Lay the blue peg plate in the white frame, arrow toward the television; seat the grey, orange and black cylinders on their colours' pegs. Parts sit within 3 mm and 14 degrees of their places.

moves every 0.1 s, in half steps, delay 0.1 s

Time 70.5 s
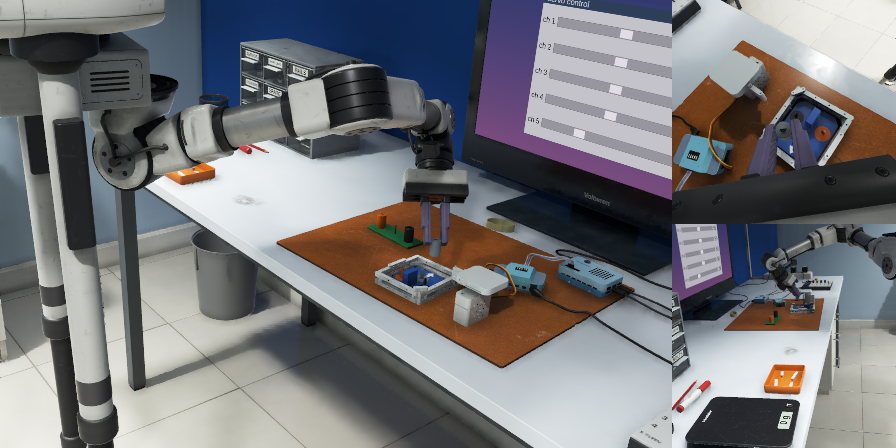C523 R550640552494575435401501510018e513566515

R488522503501512502500e501494513
Re501498506
hold
hold
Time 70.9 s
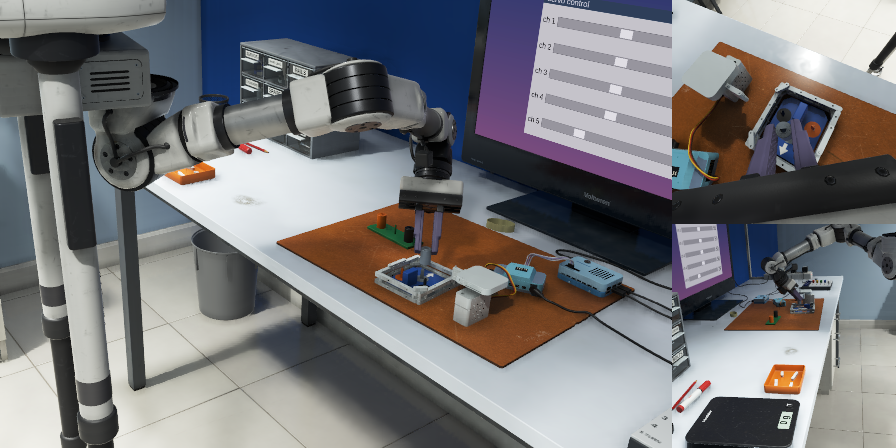C523 R549642552491576435401500514018e513565517

hold
R497504499
R497510499
R497512499
R498512501
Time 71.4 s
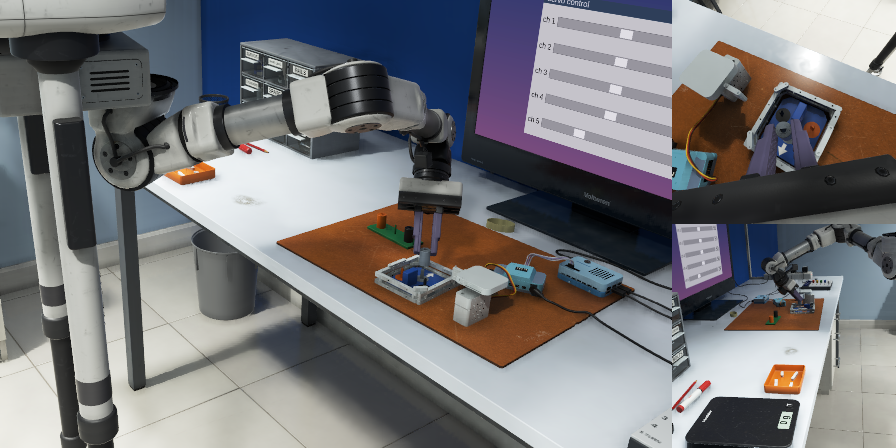C523 R548644552491576435401500514018e513566517

R498512501
R500512500
R500500500
hold
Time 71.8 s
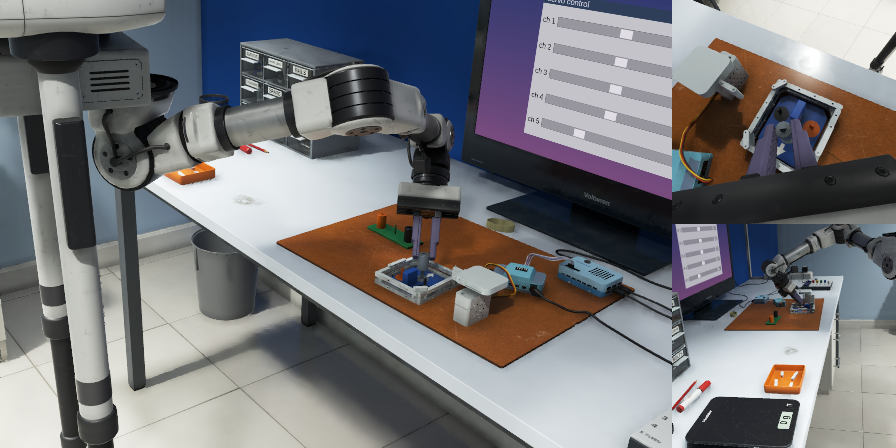C523 R548645552491575435401500514018e513567517

hold
hold
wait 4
R501498497
R501500497
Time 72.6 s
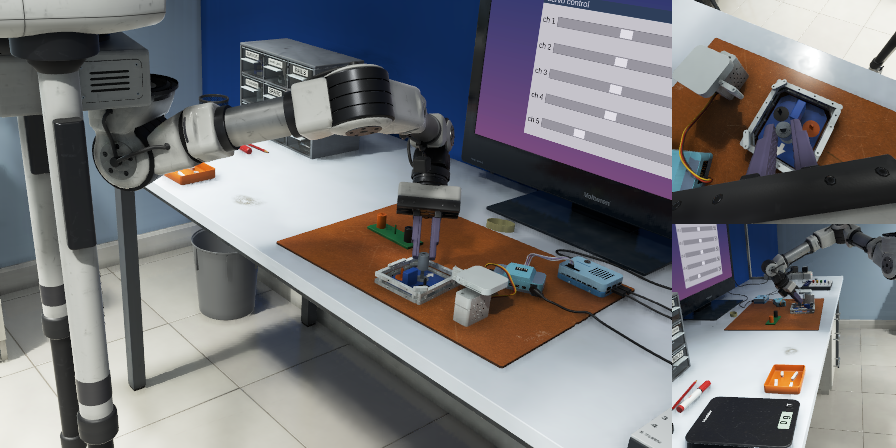C523 R548645552491576435401500514018e513567517

R500506500
R500512500
R500512500
R500512500
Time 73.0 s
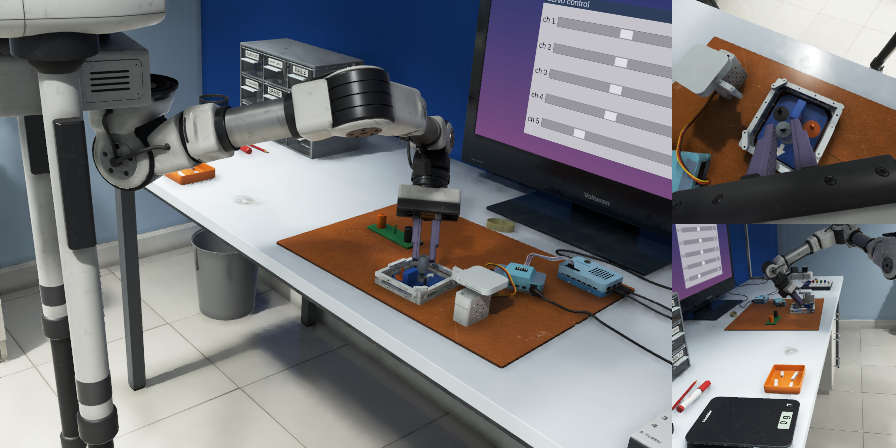C523 R548647552491576435401500514018e514568517

R500512500
R500512500
R500512500
R500512500
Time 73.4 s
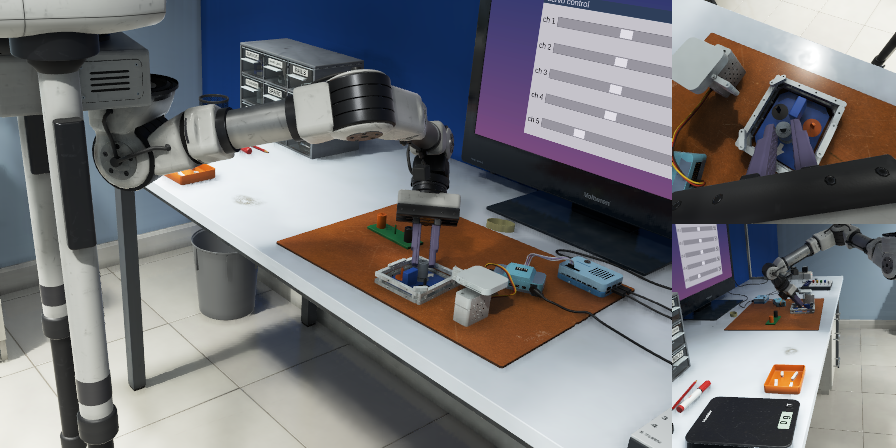C523 R548649552491576435401500514018e514569517

hold
hold
R500502500500500500514
hold
hold
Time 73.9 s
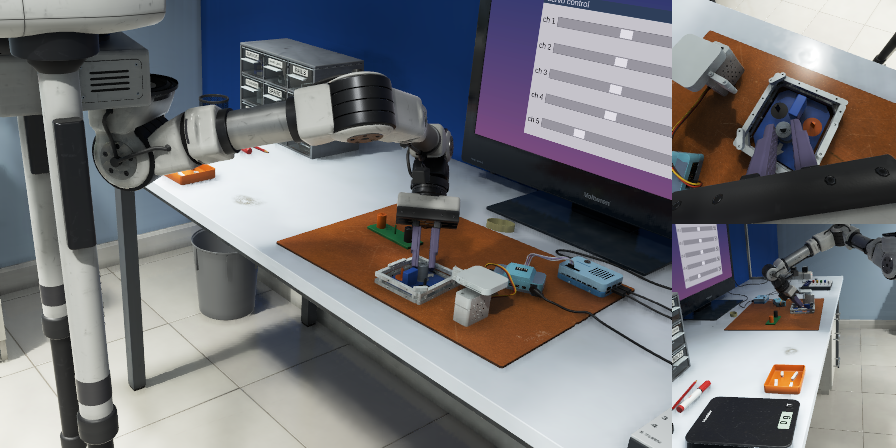C523 R548650552491575435401500514019e514570517

hold
hold
hold
R500486500
R498470501
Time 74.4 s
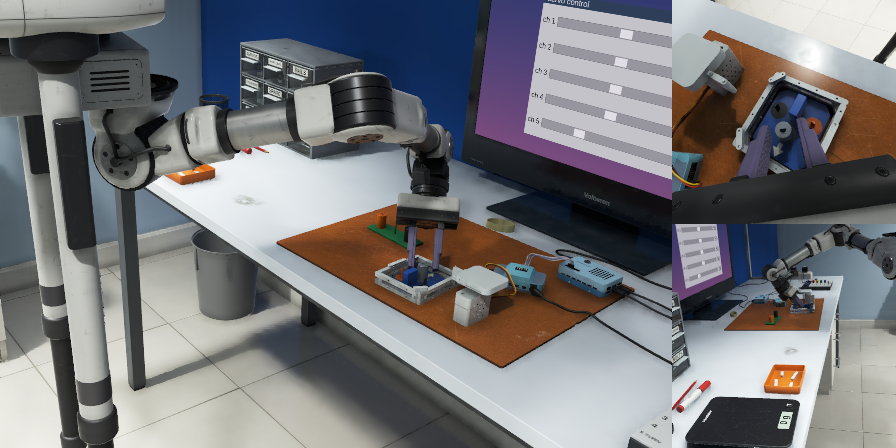C523 R548650552491575435401500514032e514569517

R497452507500496500500
R495444519500488500500
R490446548502470499500
R480460578503454501500
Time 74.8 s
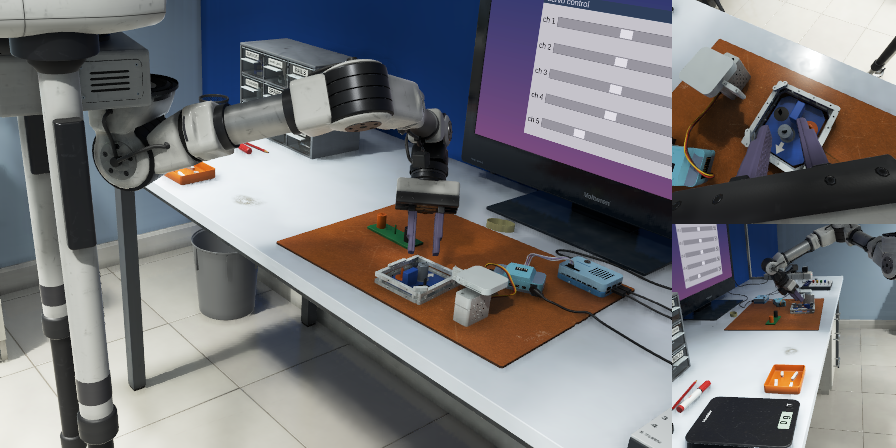C523 R547639557498576435400500503032e512562519

R475478597503444501500
R477492604503440501500
R477500604503438501500
R475500605503438501500
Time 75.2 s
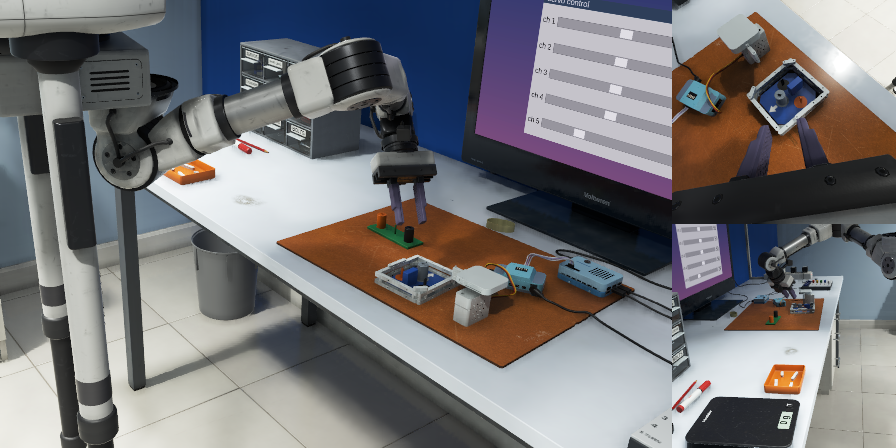C523 R542636578524577441408500462032e512559529

R475500605504438502500
R477502604504440502500
R477510596503444501500
R479520584501452502500
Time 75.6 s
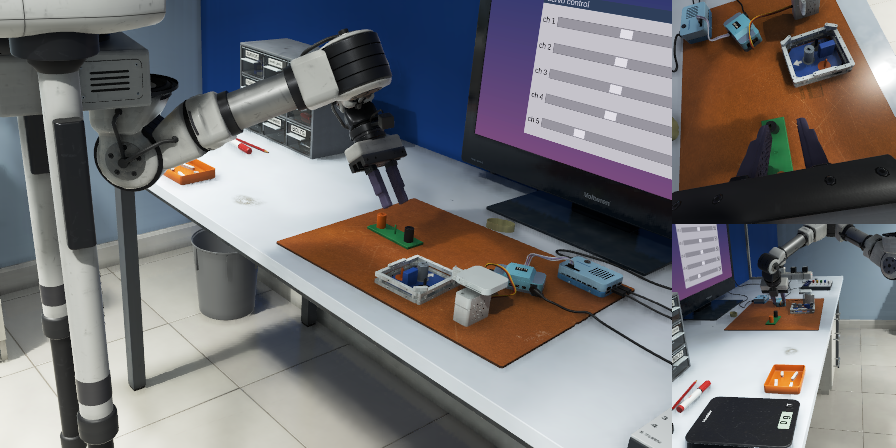C523 R537636599546578458432500427032e512559539

R487530555501468502500
R493532528501482502500
R496520509
R499508503
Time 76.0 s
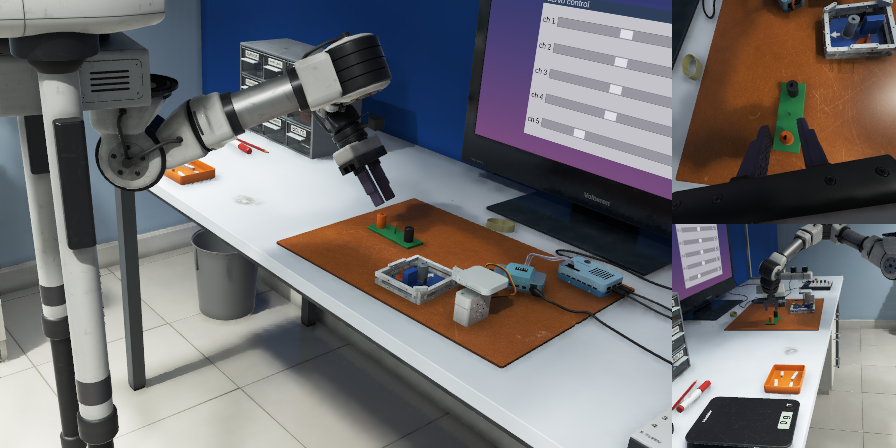C523 R535642607551579466445500417032e513561544

hold
hold
R502516499
R502532499
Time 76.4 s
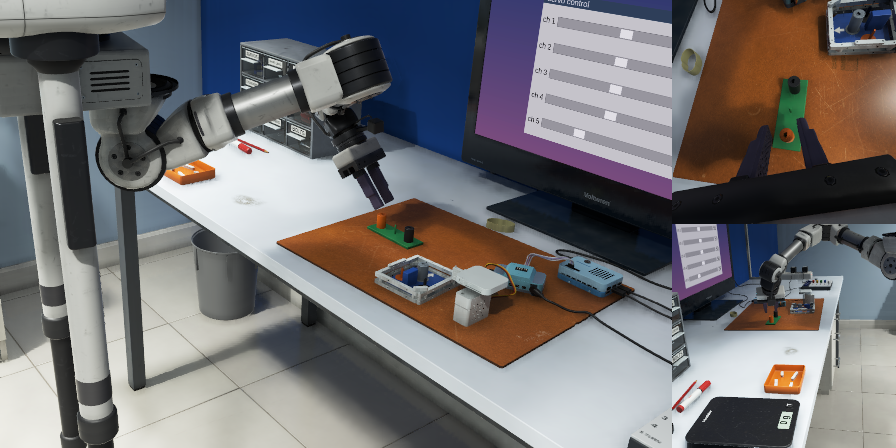C523 R535643607551579466445500417032e513562544

R503538501
R503530501
R500516500
hold
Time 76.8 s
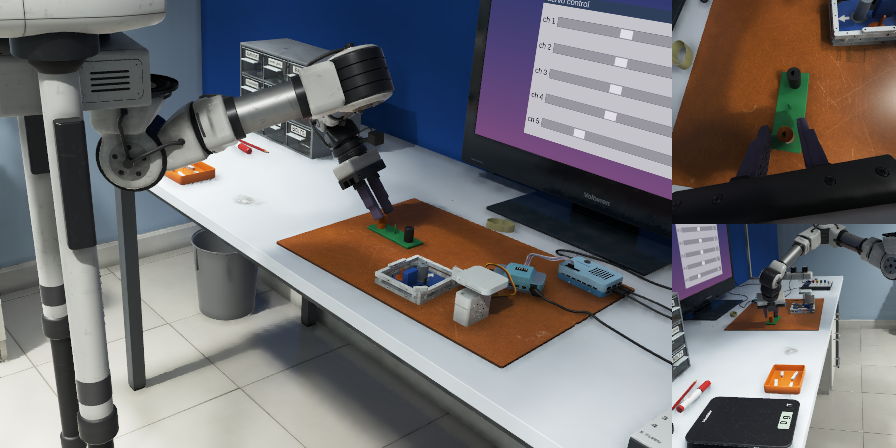C523 R535649607551579466445500417032e515566545

hold
R500500500500500500468
hold
hold
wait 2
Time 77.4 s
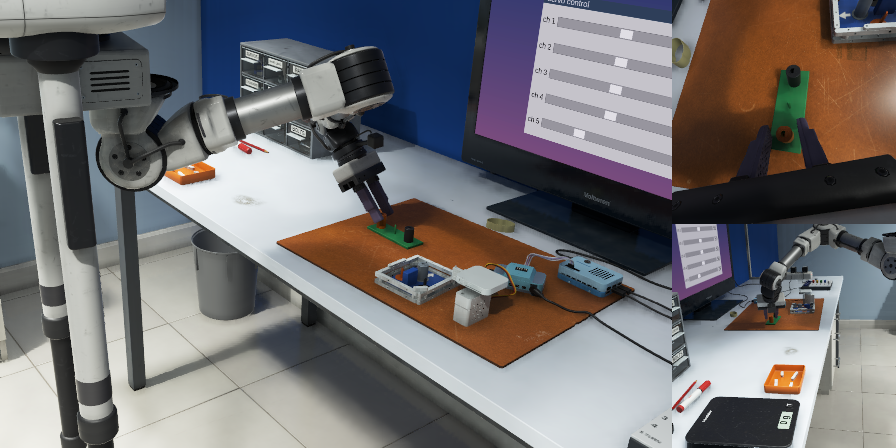C523 R535649607551579466445500417023e515566545

hold
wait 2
R500490500
R500480500
R500468500
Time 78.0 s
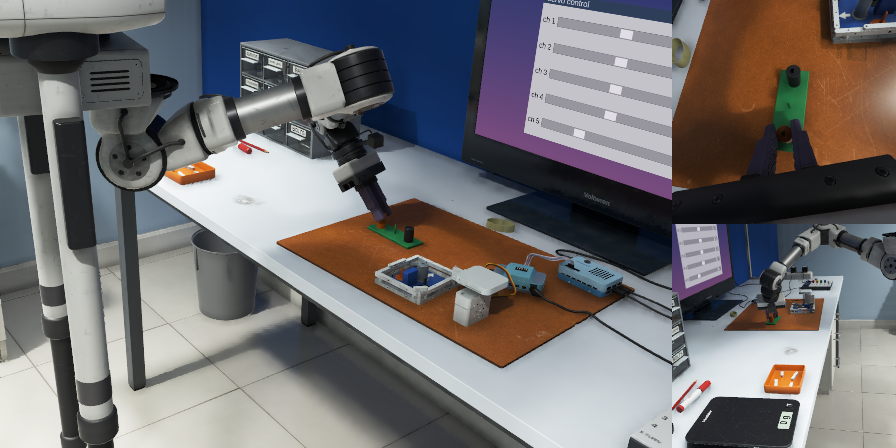C523 R535647607551579466445500417017e514565545

R501462497500498500500e497486483
R501458490500486500500e499490461
R503458482500470500500e502500435
R505466471500452500500e504514404
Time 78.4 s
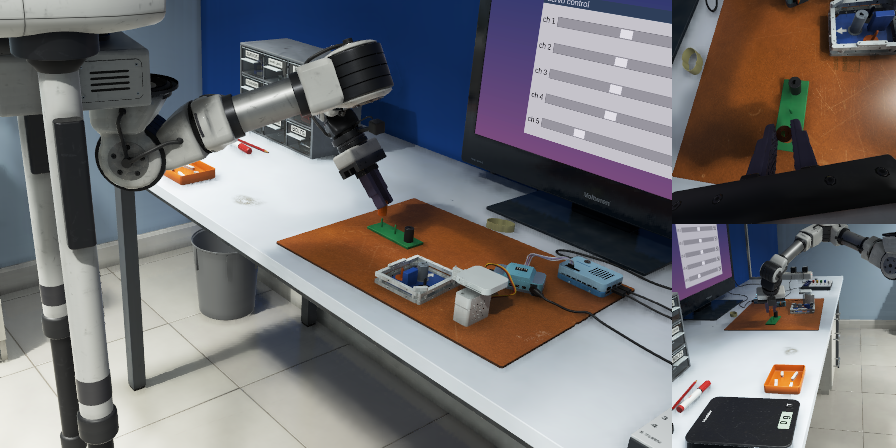C523 R535639605554579472454500411017e514563537

R506478464500440500500e501530380
R506488461502434499500e491534367
R506494461502434499500e475518368
R505496459500432500500e458506366
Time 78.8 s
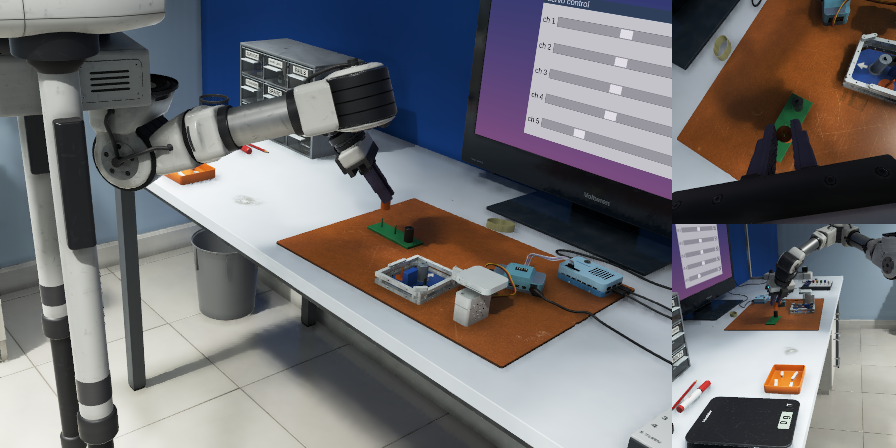C523 R537636598561579495492500400017e512568511

R503500458500432500500e445506369
R503500458500432500500e435510371
R504500460500432500500e428514380
R504500460500432500500e422510388
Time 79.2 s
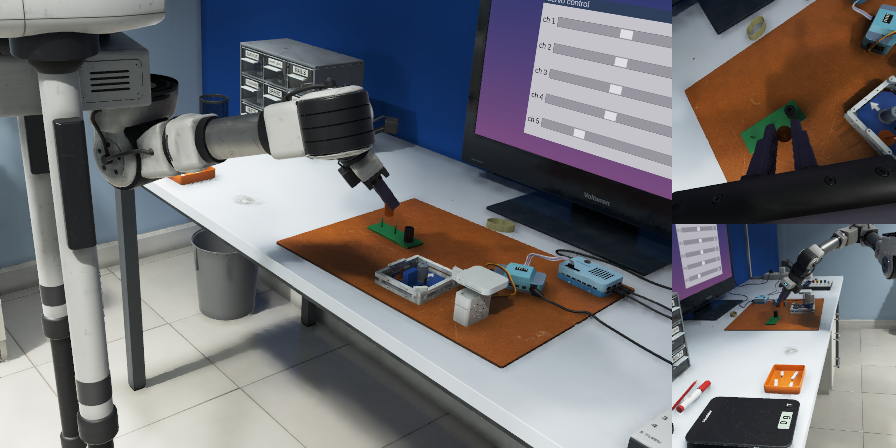C523 R538635588555579527545500411017e500569485

R503502458500432500500e422504407
R503502458500434500500
R504500460500436500500
R505498462500438500500e456532452
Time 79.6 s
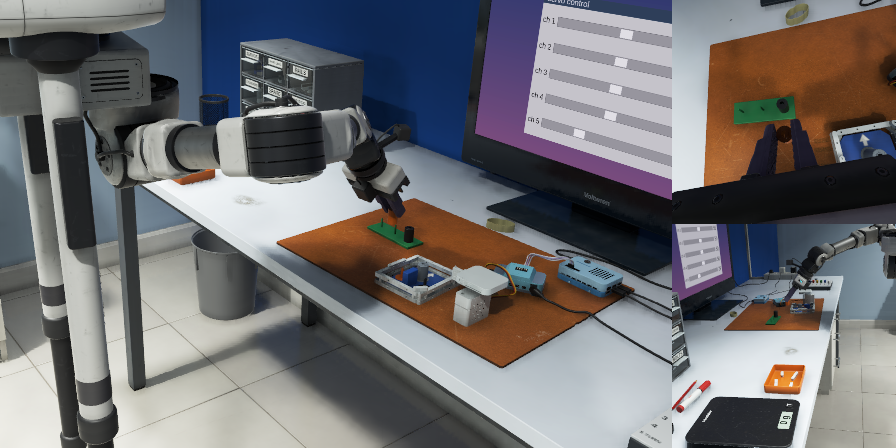C523 R538636580536579549581500441017e485570469

R503500463502440499500e470562460
R502500461500438500500e482580467
R500500458500434500500e496588482
R500500458500432500500
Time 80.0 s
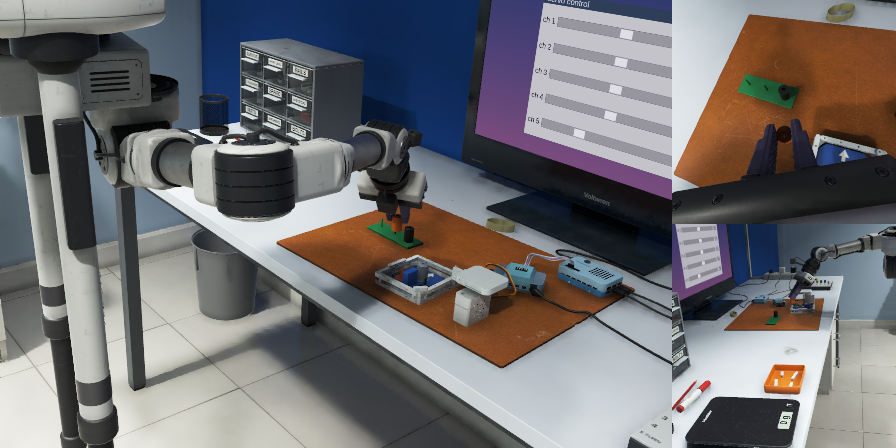C523 R539635571511579560598500482017e481585462

R499502456500430500500
R499504456499430498500
R501506455499430498500
R501512455497432499500
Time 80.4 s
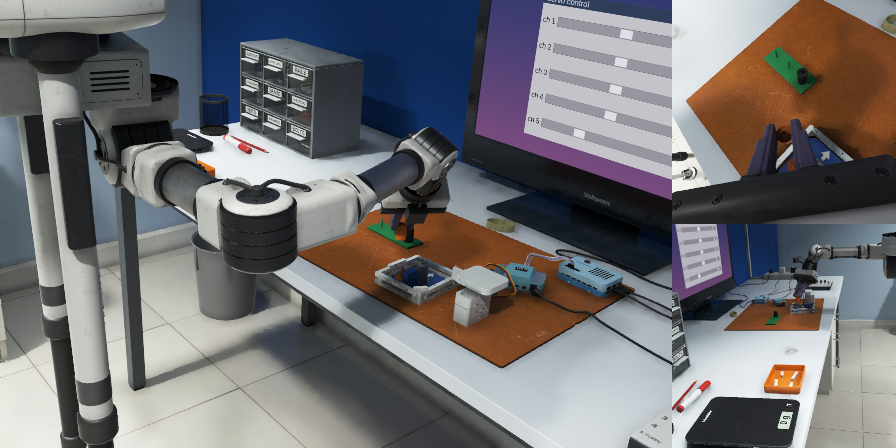C523 R538636562482578559595499530017e485597464

R500516458498438501500
R501522467498448501500
R501530476497464499500
R501526486497480499500
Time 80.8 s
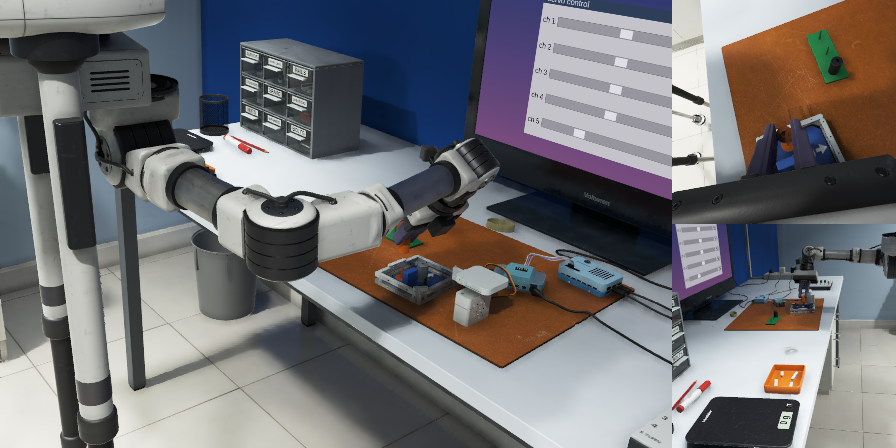C523 R539640555461578549578500563017e491600470

R499514494
hold
R501500502499500498500
hold
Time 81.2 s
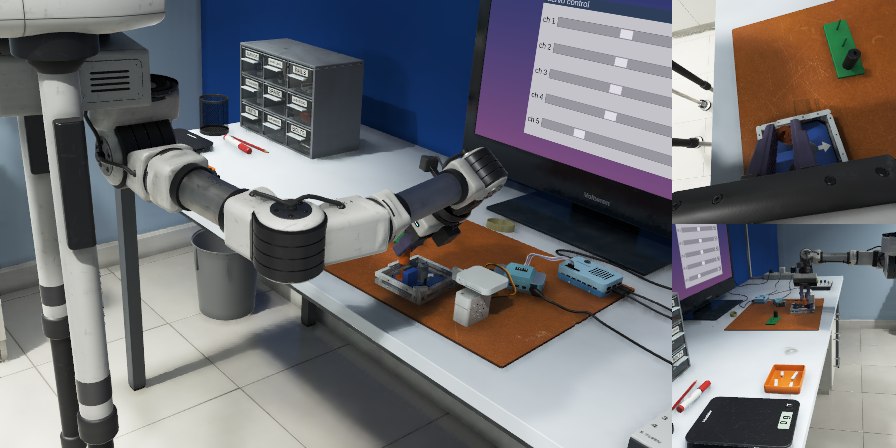C523 R538642554460579547576500565017e492601470

R500502500
R498508501
R499512503
R499512503
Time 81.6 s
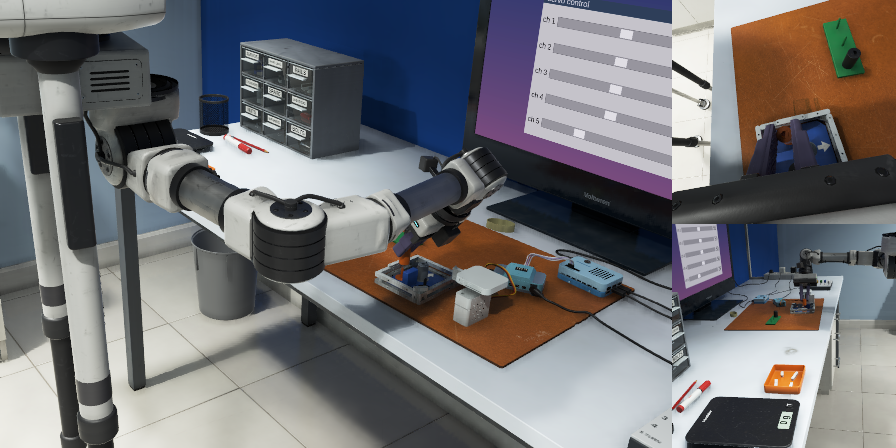C523 R538643554460579547576500565017e492601471

R500512500
R500512500
R500512500
R500512500
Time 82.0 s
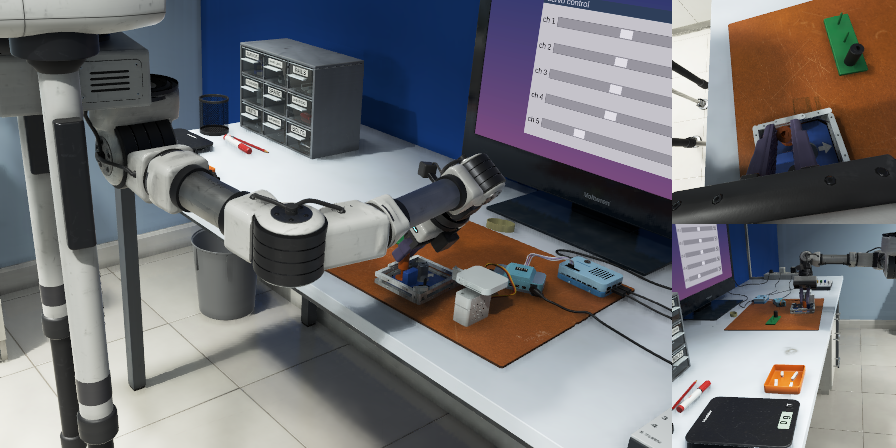C523 R538646554460579547576500565017e492603471

R500512500
R500512500
R500512500
R500512500
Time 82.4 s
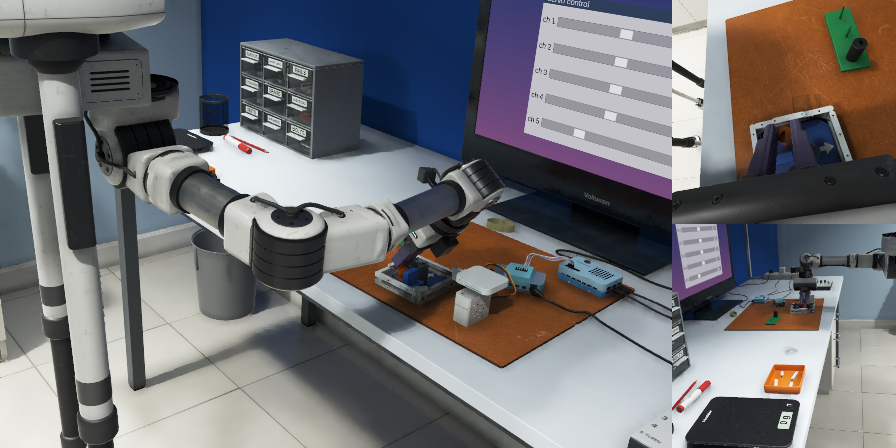C523 R538648554460579546576500565017e492604471

R500512500
hold
hold
R500502500500500500514
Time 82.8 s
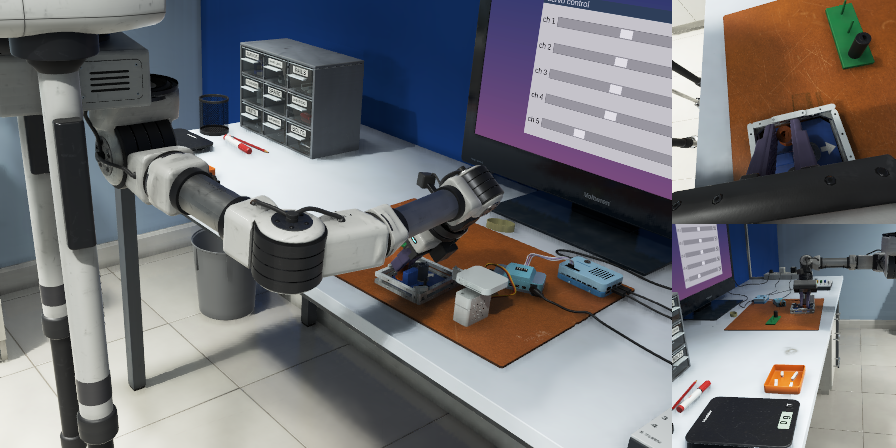C523 R538649554460579547576500565017e492605471

hold
hold
hold
hold
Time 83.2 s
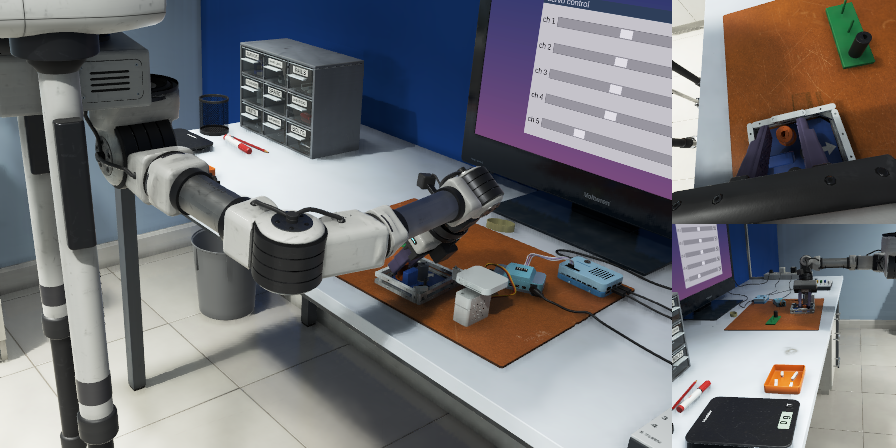C523 R538650555460579547576500565031e492605471

hold
R500486500
R500470500
R501454509500510500500
R503446520500522500500
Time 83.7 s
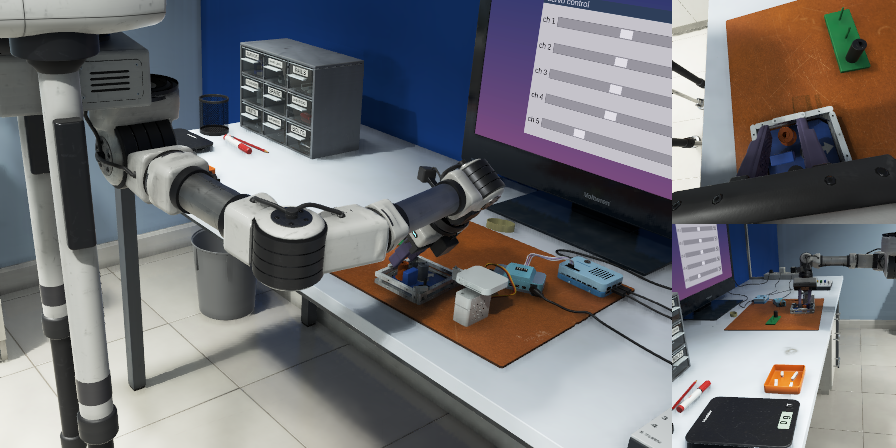C523 R538644555461579548577500563031e491602470

R507450531500540500500
R510462543500554500500e477472479
R512478549501564502500e474474476
R513488551501566502500e475468478
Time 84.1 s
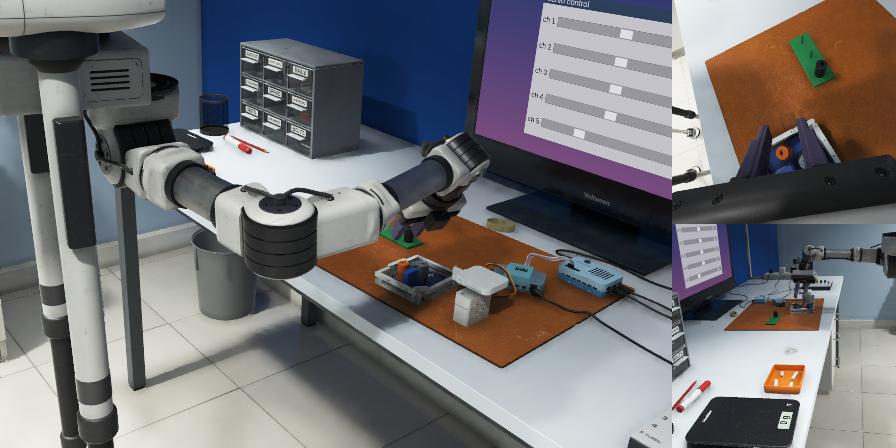C523 R540636563480579558595500532031e488596467

R513496551503566501500e482468485
R512498549502566499500
R512500549502566499500
R512502549500564500500
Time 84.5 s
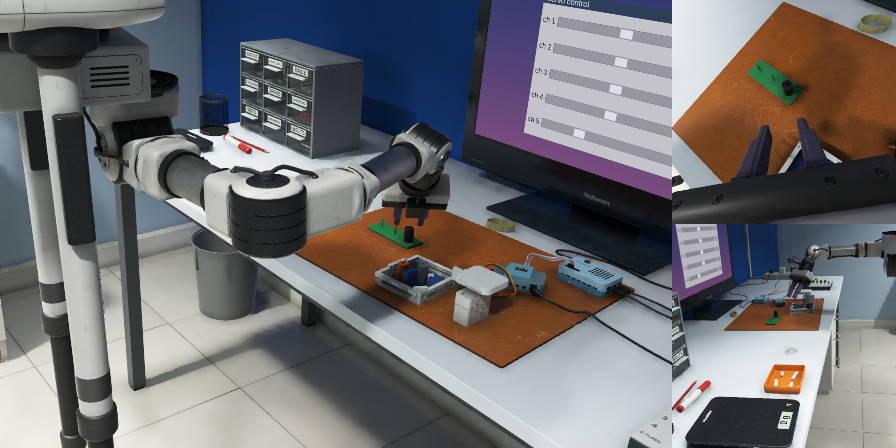C523 R543636574509579561599500485031e485587465

R512500547500562500500
R510500543500562500500
R509504541500560500500e529438550
R508506544500560500500e542484549
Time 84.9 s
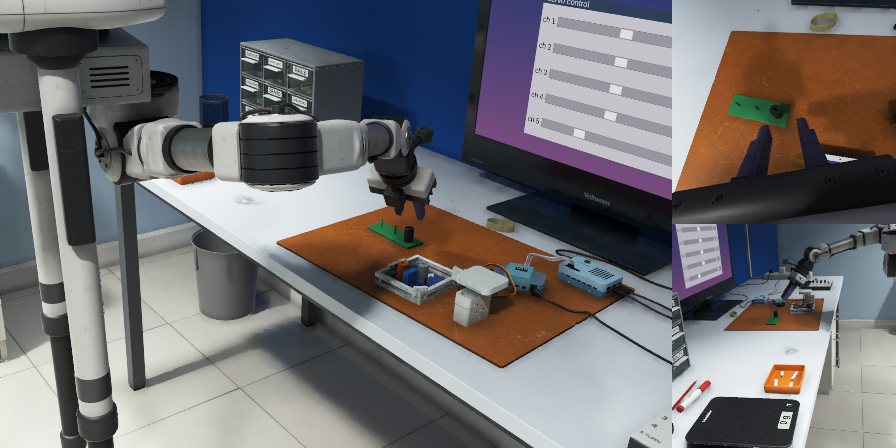C523 R545636583534579551583500445031e490569473

R510510543502558499500e551504556
R511512540502556499500
R507520531502546499500
R505528520500532500500
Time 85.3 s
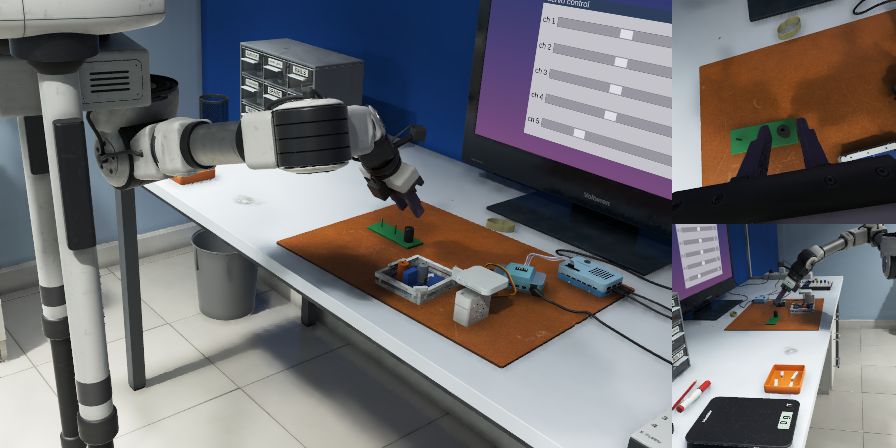C523 R547639591551579535556500417031e500571485

R504524510500518500500
hold
R500502500
hold
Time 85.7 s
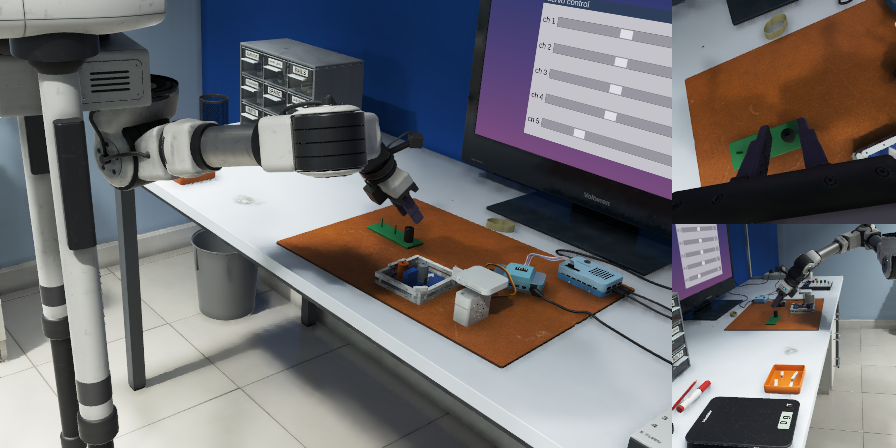C523 R547642593554579531550500413031e503573488

hold
R500510500
R503528501
R503536501
R503534501
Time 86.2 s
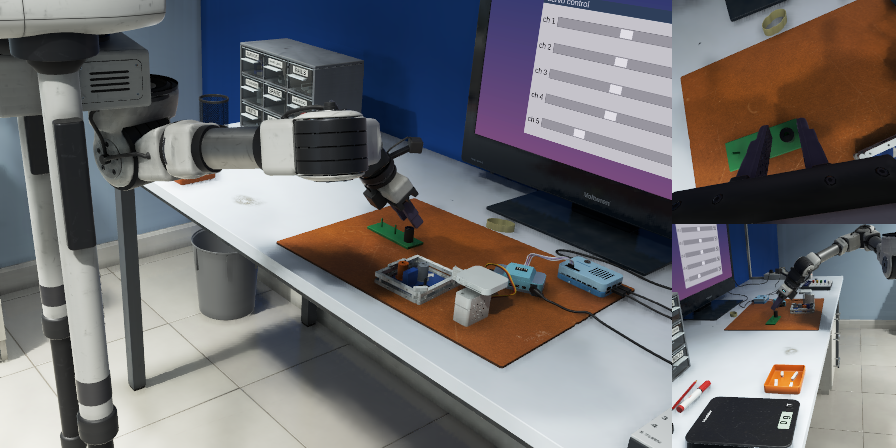C523 R548646593553579531550500413031e504576489

R500522500
hold
hold
R500498500500500500468
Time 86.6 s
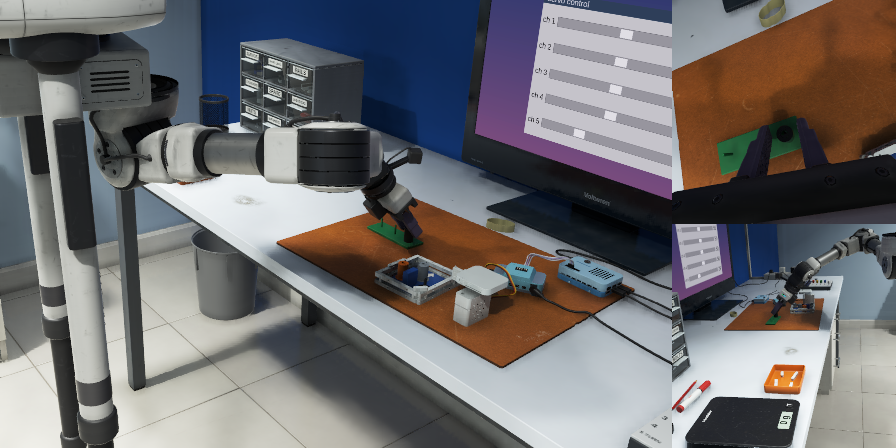C523 R548649593554579531550500413031e505578489

hold
hold
hold
hold
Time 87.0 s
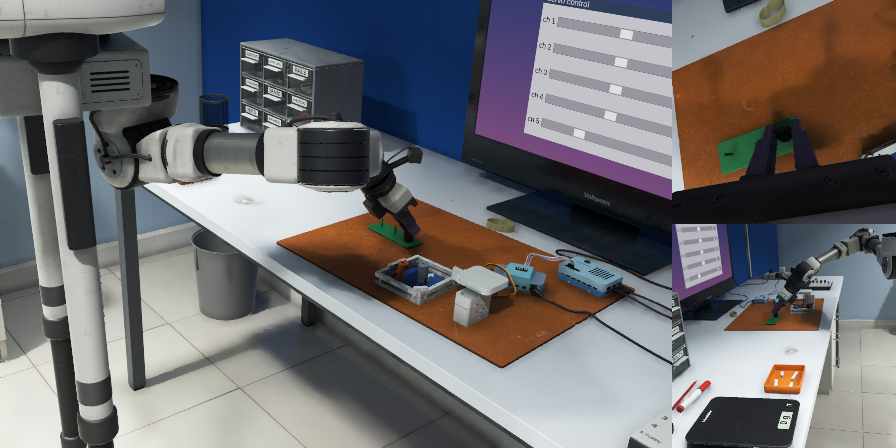C523 R548649593554579531550500413018e505578489

hold
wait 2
R500492500e498488501
R500482500e497480502
R500470500
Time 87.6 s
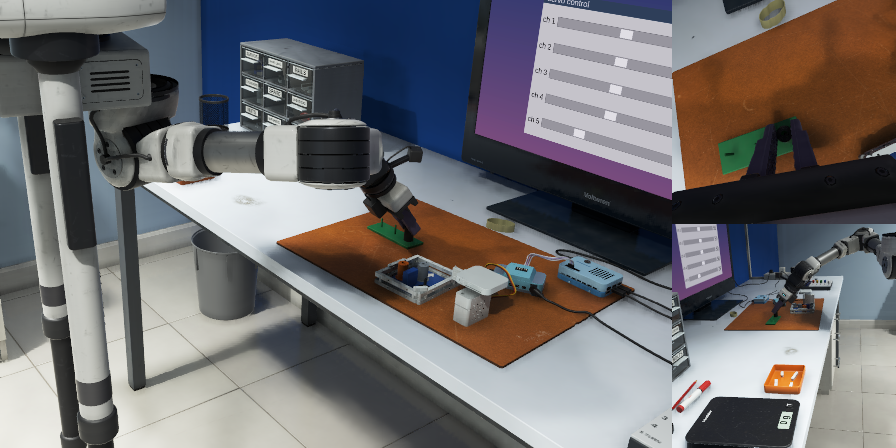C523 R548647593554579531550500413018e505576489

R501462497500502500500
R501452483500514500500
R502452466500528500500
R503464444500544500500
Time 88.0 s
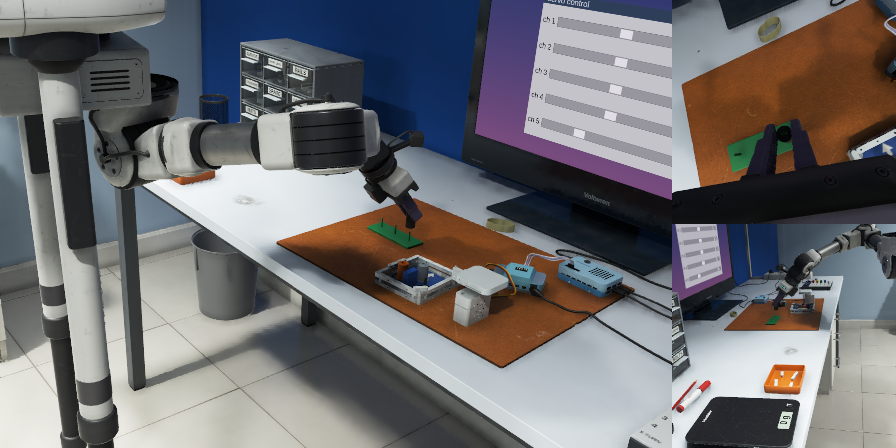C523 R548637588557578524538500407018e502570488

R506480426500558500500e487470498
R504492415500566500500e491476501
R503496414498570501500e503506501
R503500414498570501500e509530495
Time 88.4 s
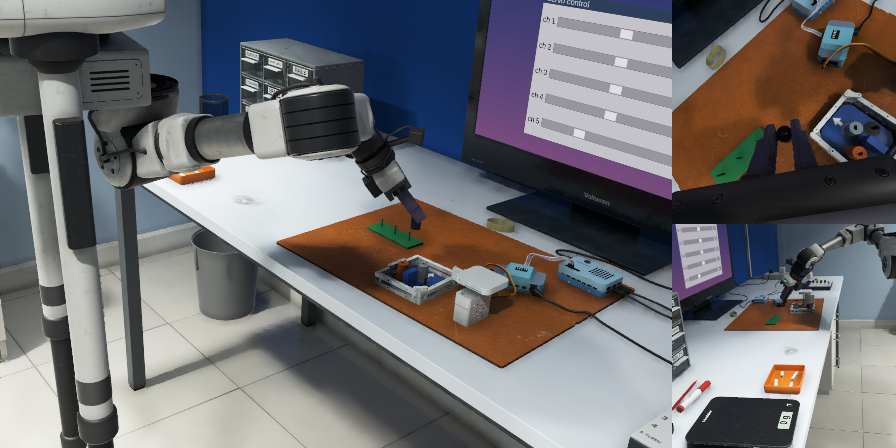C523 R549635573562579499498501400018e500568487

R503502414498570501500e507522500
R502502412497570499500
R501504415497570499500
R502510419500566500500e500490504
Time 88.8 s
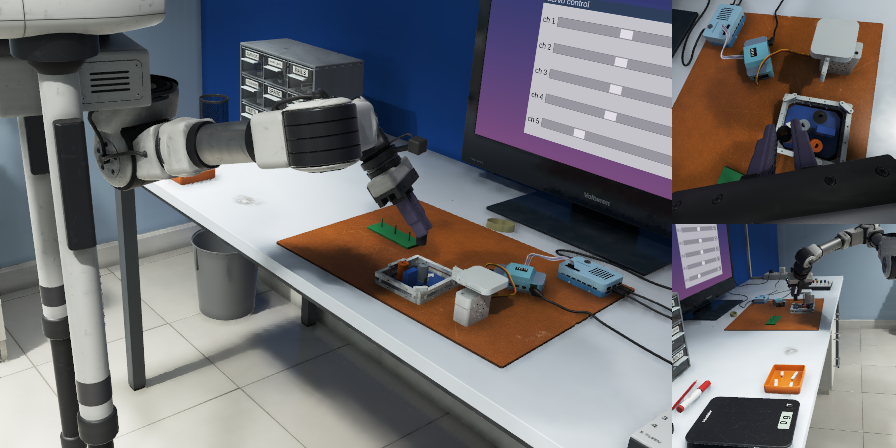C523 R549636555554579469450500413018e501570486

R500518427500558500500e500494504
R498526447500542500500
R500532469498526501500
R502524487
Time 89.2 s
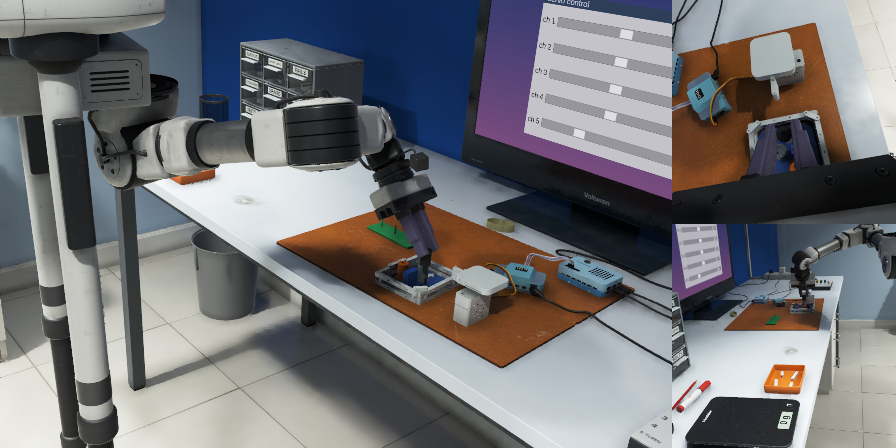C523 R549641543541579453425500434018e501571486

hold
hold
hold
R499502498
R501506497502502499500
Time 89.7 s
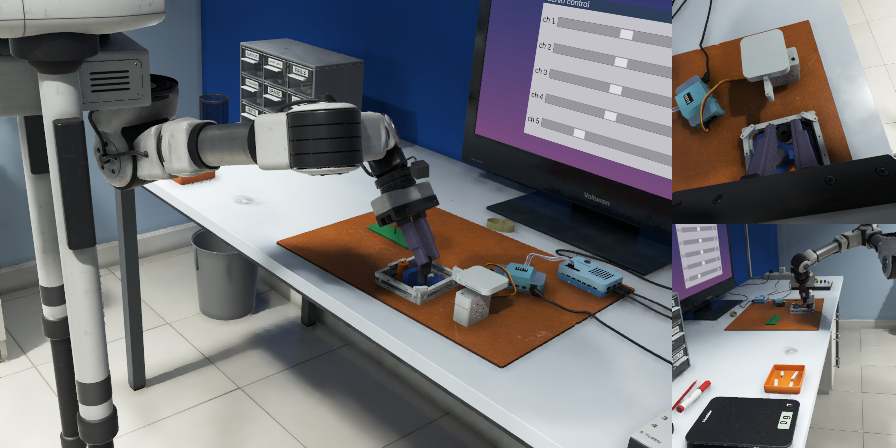C523 R549642543541578453425500434018e502572487

R501510497
R502512499
R502512499
R500512500
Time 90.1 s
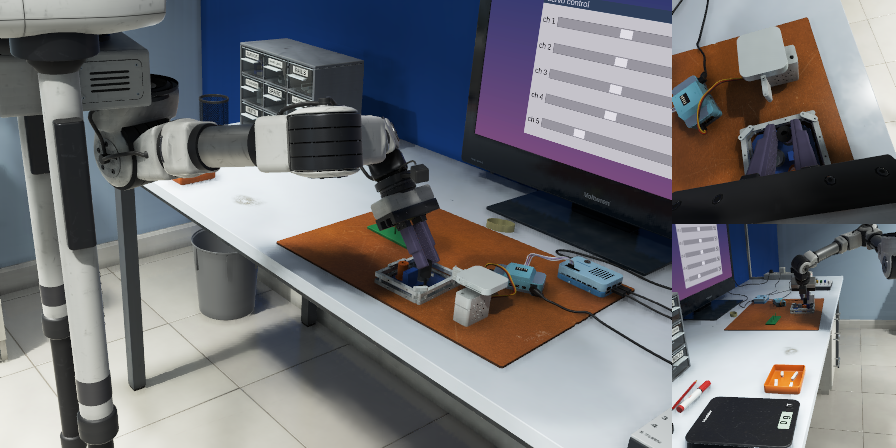C523 R549644543541579453424500435018e502573486

R500512500
R498512501
R500512500
R500512500
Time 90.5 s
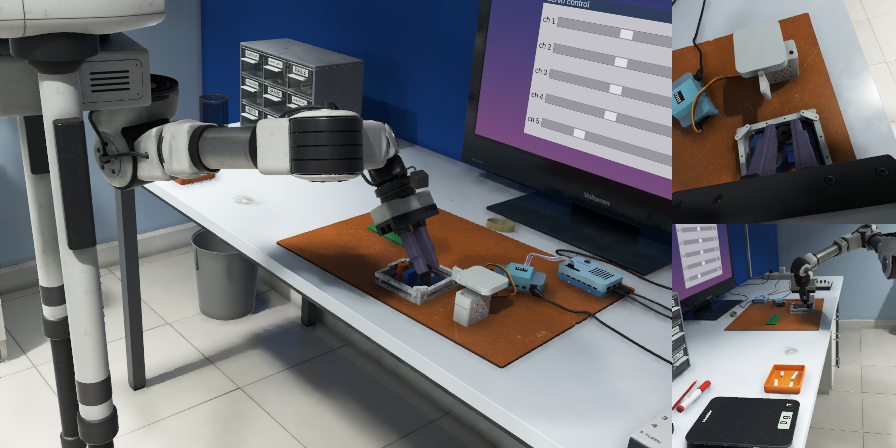C523 R549646542541579453424500435018e503575487

R500512500
R497512499
R497510499
hold
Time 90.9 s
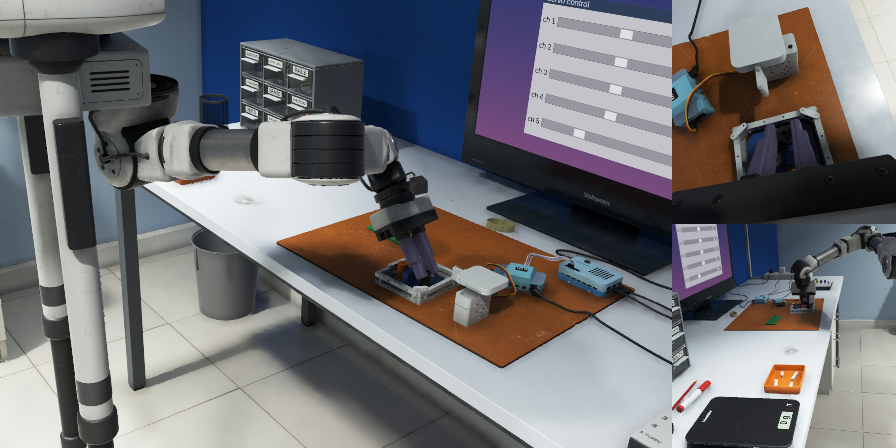C523 R549649542541579453424500435018e503576487

hold
R500500500500500500514
hold
hold
hold
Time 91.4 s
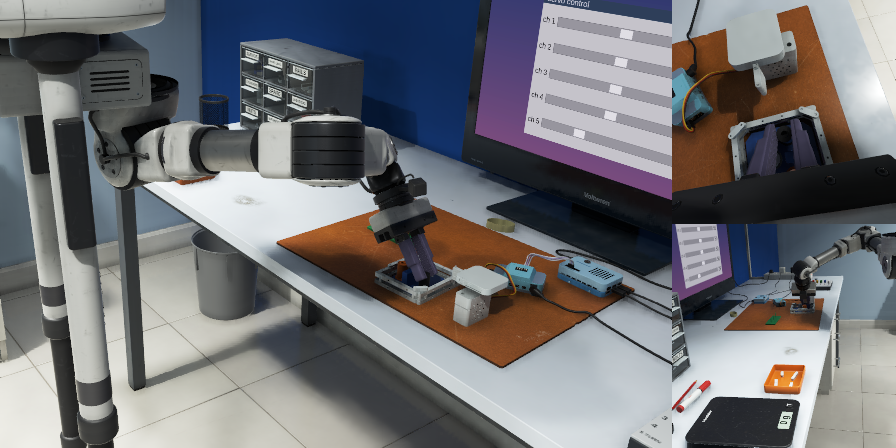C523 R549649542541579453424500435029e503576487

hold
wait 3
R500488500
R500470500
R496446505
